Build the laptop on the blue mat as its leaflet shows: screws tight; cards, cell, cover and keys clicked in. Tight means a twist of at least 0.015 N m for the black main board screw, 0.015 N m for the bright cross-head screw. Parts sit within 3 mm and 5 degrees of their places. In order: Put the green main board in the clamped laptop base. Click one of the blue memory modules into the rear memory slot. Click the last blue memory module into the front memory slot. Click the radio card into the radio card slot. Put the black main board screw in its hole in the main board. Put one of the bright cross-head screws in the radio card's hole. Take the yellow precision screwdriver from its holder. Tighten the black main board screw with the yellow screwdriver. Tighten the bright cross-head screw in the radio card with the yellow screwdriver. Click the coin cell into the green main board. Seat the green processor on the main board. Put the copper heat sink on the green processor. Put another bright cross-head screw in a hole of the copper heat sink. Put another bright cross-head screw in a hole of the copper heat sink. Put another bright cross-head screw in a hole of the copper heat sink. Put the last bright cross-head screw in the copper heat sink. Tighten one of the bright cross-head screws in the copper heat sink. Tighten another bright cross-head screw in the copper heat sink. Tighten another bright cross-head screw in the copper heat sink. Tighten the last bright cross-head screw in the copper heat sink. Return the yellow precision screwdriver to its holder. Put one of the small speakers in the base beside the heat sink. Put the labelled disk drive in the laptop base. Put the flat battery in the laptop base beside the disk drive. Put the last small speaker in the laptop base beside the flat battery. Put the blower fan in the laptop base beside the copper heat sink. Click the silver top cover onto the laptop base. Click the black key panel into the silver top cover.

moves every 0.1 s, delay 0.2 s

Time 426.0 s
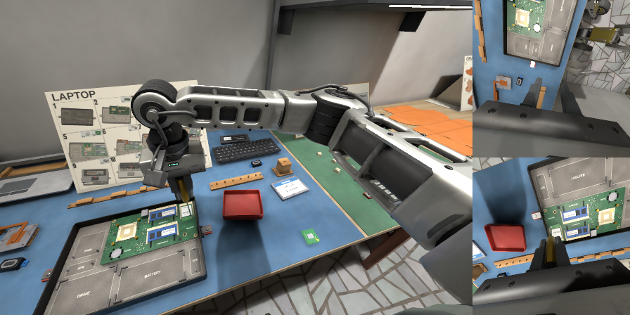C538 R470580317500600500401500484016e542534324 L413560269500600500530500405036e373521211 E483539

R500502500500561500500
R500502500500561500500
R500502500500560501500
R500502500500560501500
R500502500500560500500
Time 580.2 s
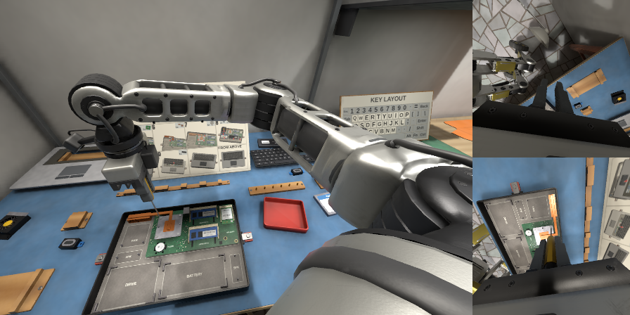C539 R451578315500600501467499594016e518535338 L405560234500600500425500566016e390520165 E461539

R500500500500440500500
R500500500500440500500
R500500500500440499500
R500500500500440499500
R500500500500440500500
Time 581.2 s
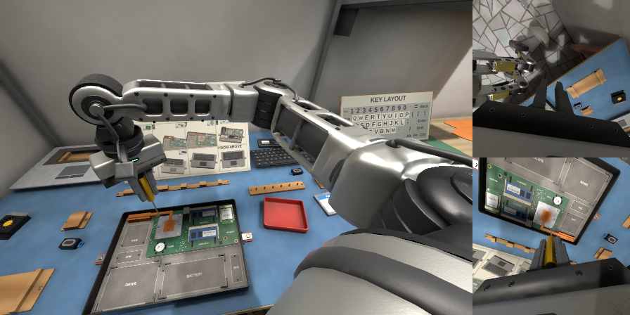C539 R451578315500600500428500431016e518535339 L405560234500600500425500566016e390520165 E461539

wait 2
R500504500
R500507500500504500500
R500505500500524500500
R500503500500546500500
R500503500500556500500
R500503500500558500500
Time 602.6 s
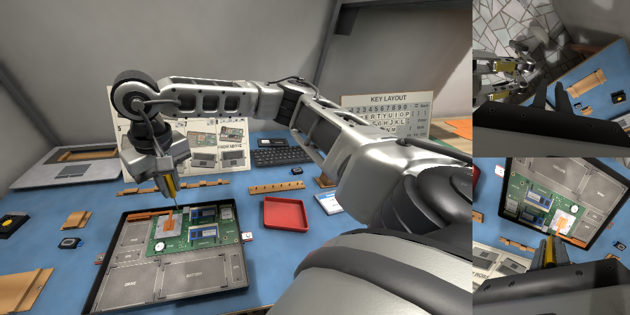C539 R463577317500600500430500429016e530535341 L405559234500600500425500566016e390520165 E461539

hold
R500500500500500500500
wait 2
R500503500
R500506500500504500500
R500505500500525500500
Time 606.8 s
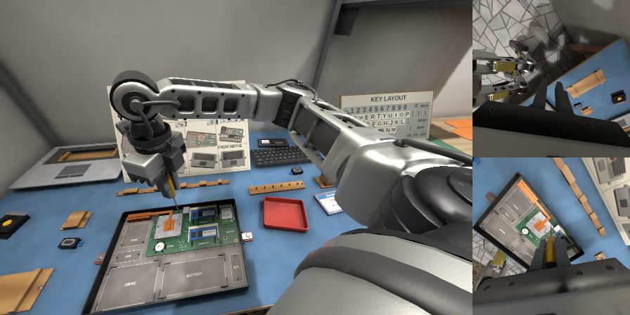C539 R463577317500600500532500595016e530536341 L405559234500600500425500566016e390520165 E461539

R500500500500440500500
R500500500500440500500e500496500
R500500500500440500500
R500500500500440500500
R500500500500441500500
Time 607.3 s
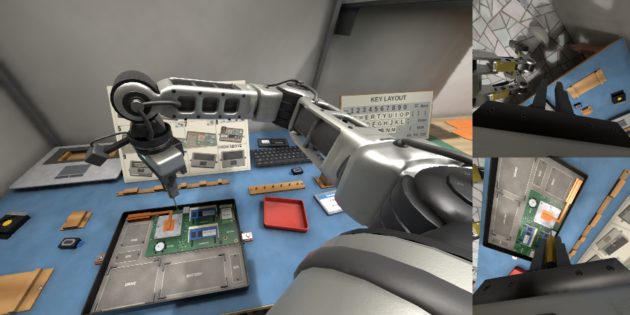C539 R463577317500600500428500570016e530536341 L405559234500600500425500566016e390520165 E461539

R500500500500441500500
R500500500500440499500
R500500500500440499500
R500499500500440500500
R500500500500445500500
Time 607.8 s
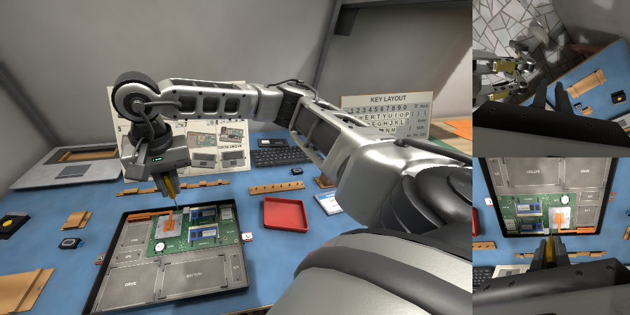C539 R463577317500600500410500456016e530536341 L405559234500600500425500566016e390520165 E461539

R500500500500465500500
hold
hold
R500500500500500500500
hold
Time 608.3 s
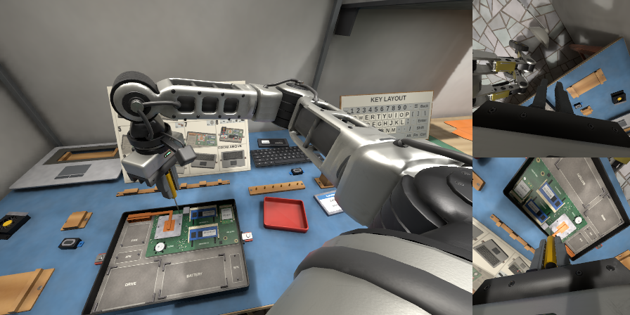C539 R463577317500600500465500406016e530536341 L405559234500600500425500566016e390520165 E461539

hold
R500503500
R500506500500504500500
R500505500500525500500
R500503500500547500500
R500502500500557500500
R500502500500559500500
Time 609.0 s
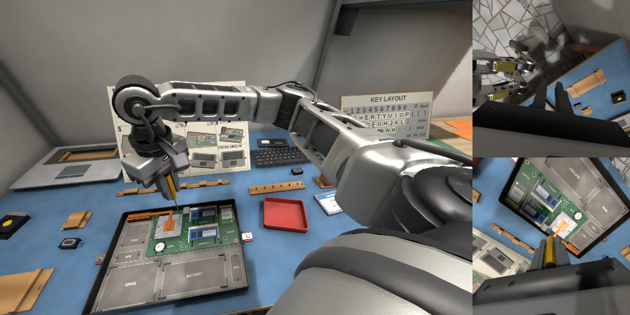C539 R463579317500600500451500413016e530537341 L405559234500600500425500566016e390520165 E461539

R500502500500560500500
R500502500500560500500
R500502500500560500500e503499501
R500502500500560501500
R500502500500560501500
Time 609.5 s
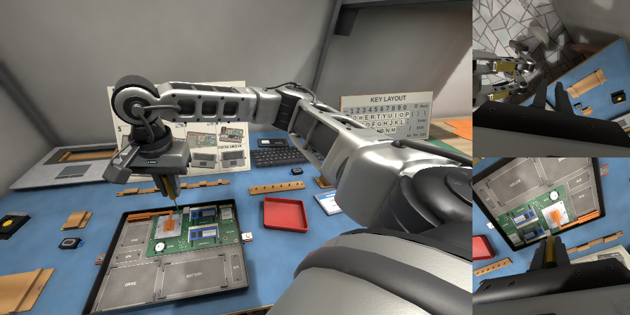C539 R463579317500600501401500514016e529538341 L405559234500600500425500566016e390520165 E461539

R500502500500560500500
R499502500500560500500
R499502500500560501500
R500502500500560501500
R500502500500560501500
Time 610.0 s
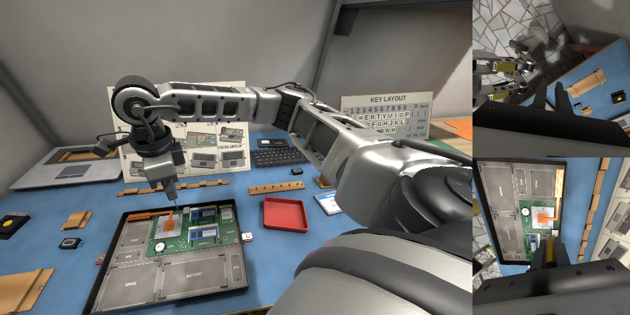C539 R463579317501600500459500591016e529538341 L405559234500600500425500566016e390520165 E461539

R499502500500560500500
R499502500500560500500
R499502500500560500500
R500502500501560501500e503498501
R500502501501560501500
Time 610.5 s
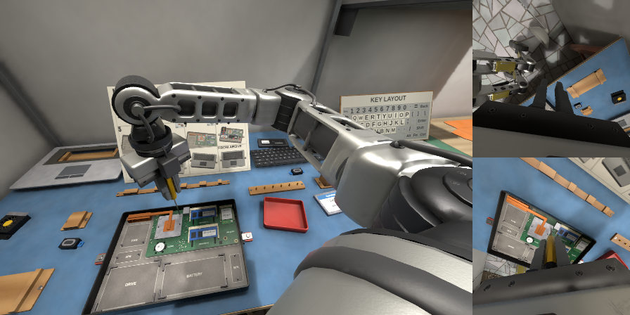C539 R463579317501600500572500569016e529539341 L405559234500600500425500566016e390520165 E461539

R500502501500560500500
R499502501500560500500
R500501501500556500500
R500498501500535500500
R500496501501509500500e499489500
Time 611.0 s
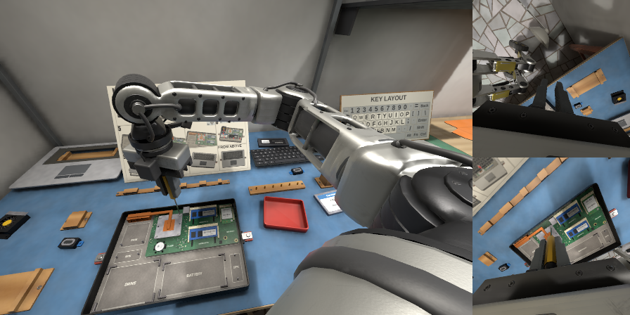C539 R463578317500600500594500466016e530538341 L405559234500600500425500566016e390520165 E461539

R500496500501477500500e501485501
R500498499500453500500
R500499500499443500500
R499499500500441500500
R500500500500440500500
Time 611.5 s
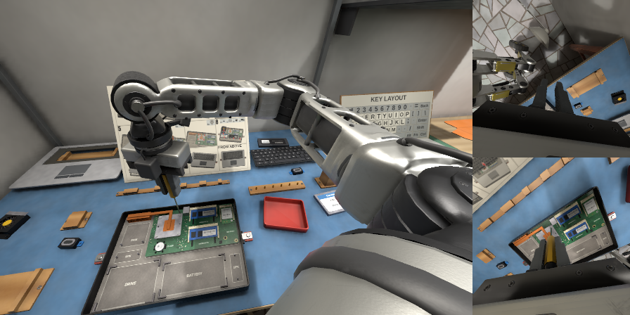C539 R463577317500600500600500491016e530534342 L405559234500600500425500566016e390520165 E461539

R500500500500440500500
R500500500500441500500
R500500500500441500500
R500500500500440500500
R500500500500440501500
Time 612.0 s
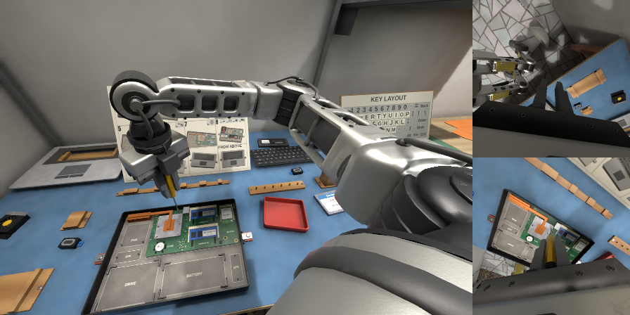C539 R463577317500600500561500579016e530535341 L405559234500600500425500566016e390520165 E461539

R500500500500440500500
R500500500500440500500e500497500
R500500500500441500500
R501500500500441500500
R500500500500440500500
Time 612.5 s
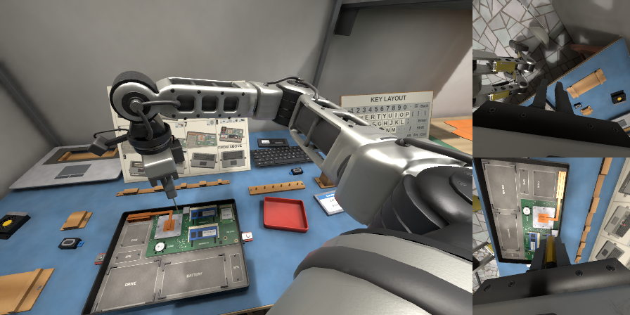C539 R463577317500600500445500584016e530535341 L405559234500600500425500566016e390520165 E461539

R500500500500440500500
R500500500500440500500
R500500500500440500500
R500500500500441500500
R500500500500441500500
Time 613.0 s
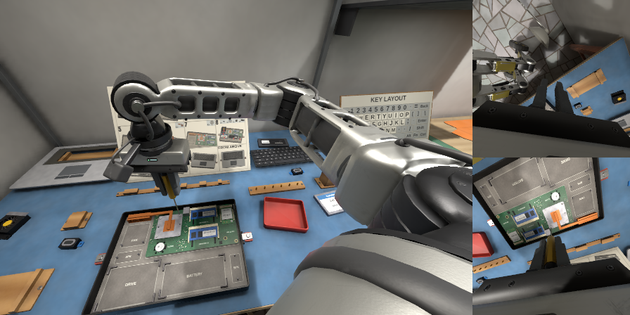C539 R463577317500600500401500487016e530536341 L405559234500600500425500566016e390520165 E461539

R500500500500440500500
R500500500500444500500
R500500500500465500500
hold
hold
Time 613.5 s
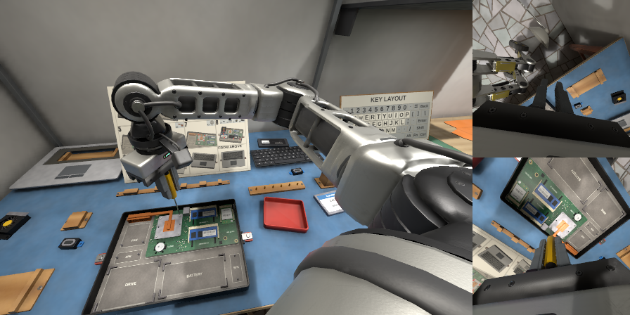C539 R463578317500600500455500410016e530536341 L405559234500600500425500566016e390520165 E461539

R500500500500500500500
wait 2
R500503500
R500506501500504500500
R500505501500524500500
R501502500500547500500
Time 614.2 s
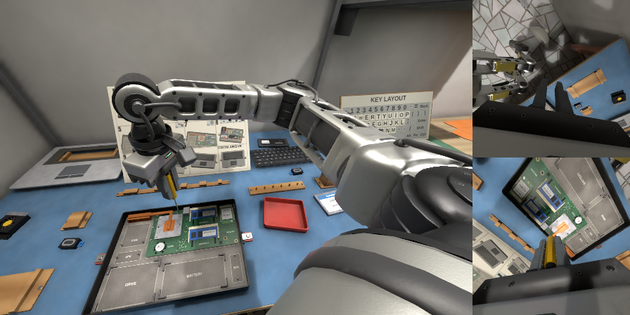C539 R463578317500600500465500406016e530536341 L405559234500600500425500566016e390520165 E461539

R500502500500558499500e499499500
R500502500500560499500
R500502500500560500500
R501502500500560500500
R500502500500560500500
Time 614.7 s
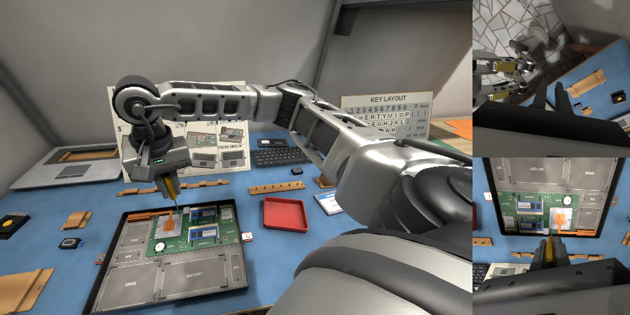C539 R463579317500600500405500470016e530536341 L405559234500600500425500566016e390520165 E461539

R500502500500560500500
R500502500500560500500
R500502500500561500500e500499500
R500502500500561500500
R500502500500560500500
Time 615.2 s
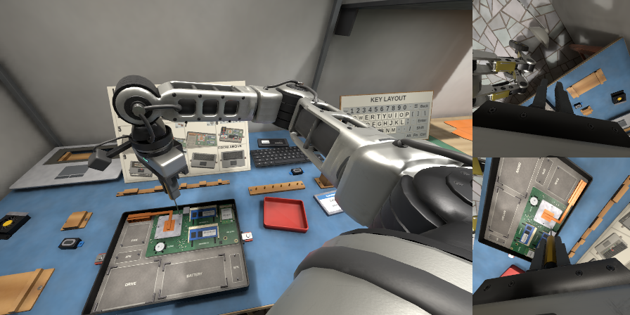C539 R463579317500600500431500572016e530537341 L405559234500600500425500566016e390520165 E461539

R500502500500560501500
R500502500500560500500
R499502500500560500500
R499502500501561500500
R500502500501561500500
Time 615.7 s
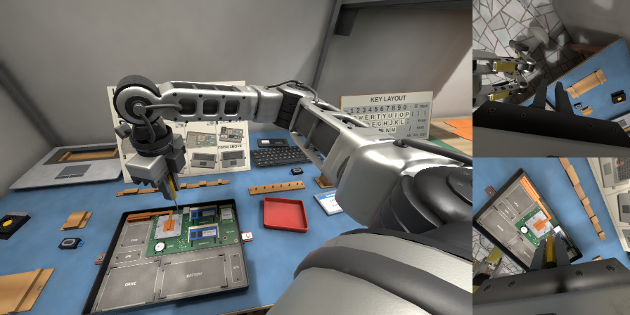C539 R463579317500600499524500597016e530537342 L405559234500600500425500566016e390520165 E461539

R500502501500560500500
R500502501500560500500e500497500
R500502501501560500500
R500502501501560500500
R500501501500557500500
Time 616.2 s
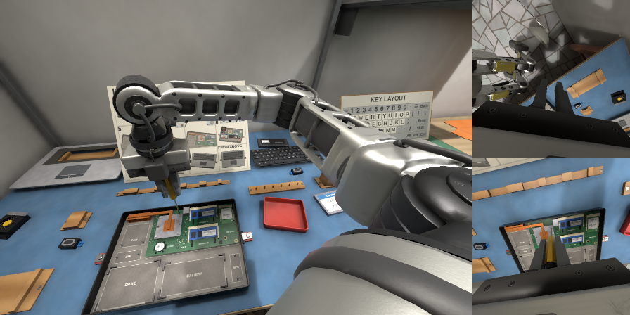C539 R463579317500600499600500509016e530537342 L405559234500600500425500566016e390520165 E461539

R500498501500536500500
R500495501501509499500
R500495500501477500500
R500498499500453500500
R500500500500443500500
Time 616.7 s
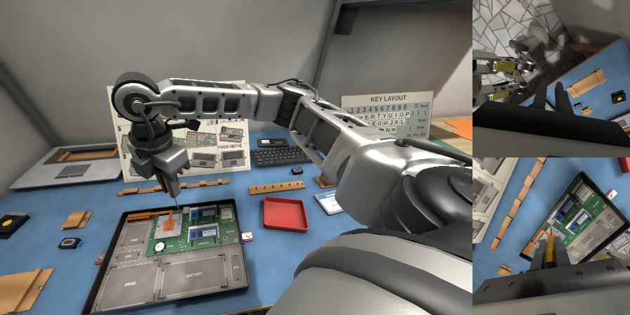C539 R463577317500600500588500453016e530536341 L405559234500600500425500566016e390520165 E461539

R500500500500441500500
R500500500500440500500
R500500500500440500500
R499500500500440500500
R500500500500440500500
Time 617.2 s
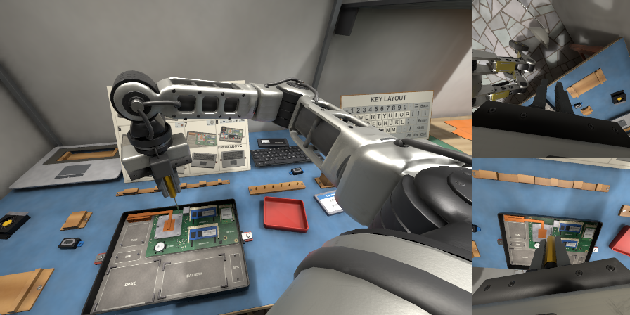C539 R463577317500600500589500545016e530536341 L405559234500600500425500566016e390520165 E461539

R500500500500440500500
R500500500500441500500
R500500500500441500500
R500500500500440500500
R500500500500440500500
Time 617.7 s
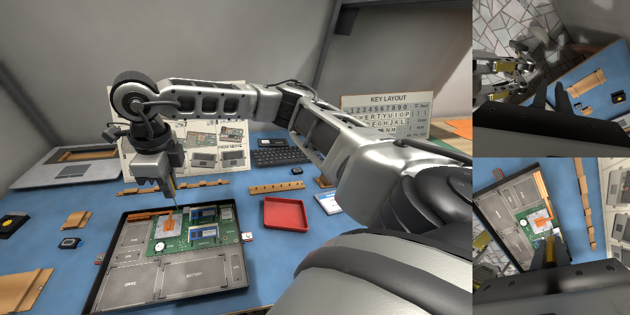C539 R463577317500600500487500599016e530536341 L405559234500600500425500566016e390520165 E461539

R500500500499440500500
R500500500499440500500
R500500500500440500500e500497500
R500500500500440500500
R500500500500441500500
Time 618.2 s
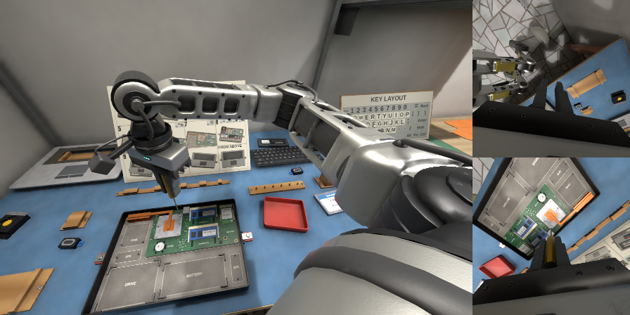C539 R463577317500600500405500531016e530537341 L405559234500600500425500566016e390520165 E461539

R500500500500441500500
R500500500500444500500
R500500500500465500500
R500500500500487500500
hold
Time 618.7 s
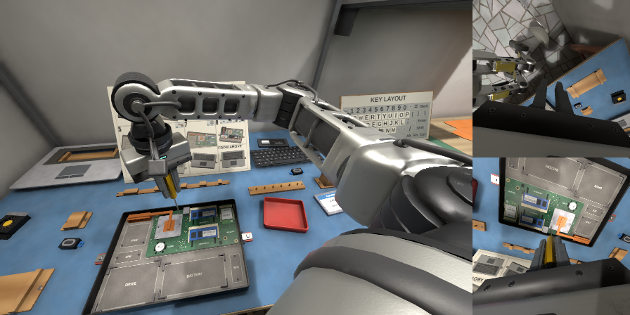C539 R463578317500600500426500433016e530537341 L405559234500600500425500566016e390520165 E461539

hold
R500504500
R500507500500504500500
R500506500500524500500
R500504500500546500500
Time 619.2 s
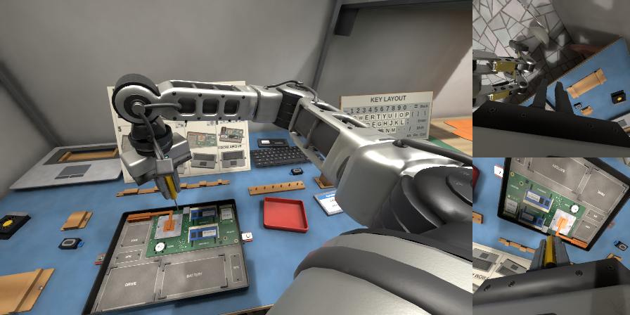C539 R463579317500600500429500430016e530537341 L405559234500600500425500566016e390520165 E461539

R500504500500556500500
R500504500500558500500
R500504500500559500500
R500504501500559500500
R500504501500559500500e500498500
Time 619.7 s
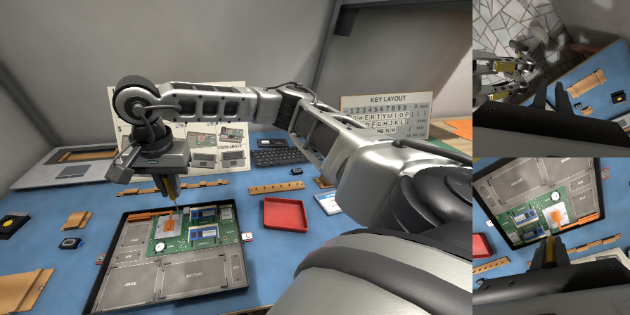C539 R463579317500600500401500510016e530538341 L405559234500600500425500566016e390520165 E461539

R500504500500559500500
R500504500500559500500
R500504500500558500500
R500504500500558500500
R500504500500559500500
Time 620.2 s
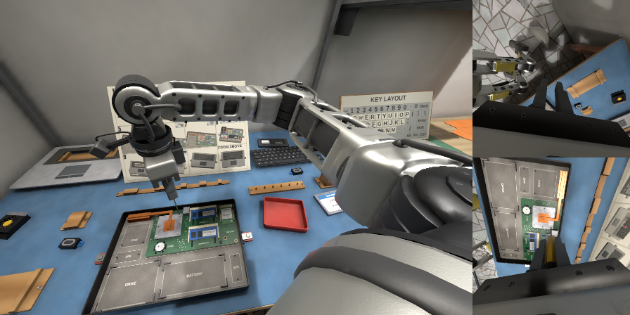C539 R463579317500600500453500588016e530537341 L405559234500600500425500566016e390520165 E461539

R500504500500559500500
R500504500500559500500
R500504500500559500500
R500504500500559500500
R500504500500558500500
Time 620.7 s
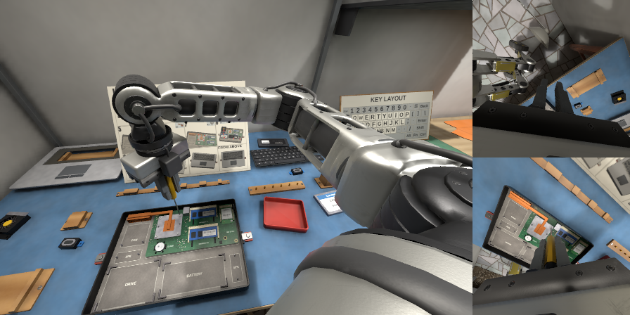C539 R463579317500600500556500583016e530538341 L405559234500600500425500566016e390520165 E461539

R500504500500558500500
R501504500500559500500
R501503500499555499500
R501500500499535499500e499495500
R500497500
